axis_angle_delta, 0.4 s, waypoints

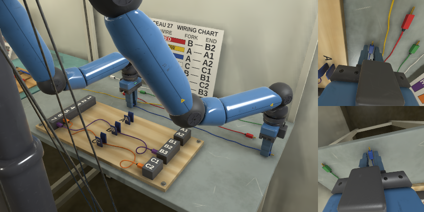R 478 -501 866, 0 0 -100, -100 1 0, 20. L 478 84 866, 0 0 -100, 100 0 0, 20. Base. Camera -378 -611 1534, 71 46 -53, 54 -84 0

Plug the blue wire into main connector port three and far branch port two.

right position: -0.1 0.0 0.0; gripper: 0.0
left position: -0.1 0.0 0.0; gripper: 0.0
base: 0.0 0.0 0.0
